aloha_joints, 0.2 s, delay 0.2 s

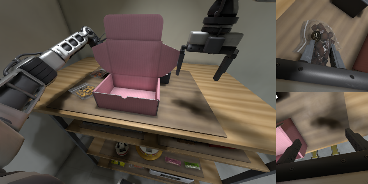R joints 123 19 -101 78 -60 97 -122, 460 -70 152, 0 0 -100, 0 -100 0, 110. L joints 88 46 -65 48 -72 86 -55, 611 323 81, 30 -58 -76, -87 -50 4, 36. Torso joints 269. Base. Camera 122 28 295, 75 25 -61, 32 -95 0
[1.540, 0.797, -1.139, 0.839, -1.250, 1.504, -0.968, 0.32, 2.145, 0.335, -1.763, 1.363, -1.044, 1.692, -2.134, 1.00, 0.269, 0.000, 0.000, 0.000]

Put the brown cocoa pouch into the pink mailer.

[1.558, 0.821, -1.146, 0.862, -1.261, 1.519, -0.930, 0.32, 2.146, 0.335, -1.762, 1.365, -1.044, 1.691, -2.133, 1.00, 0.269, 0.000, 0.000, 0.000]
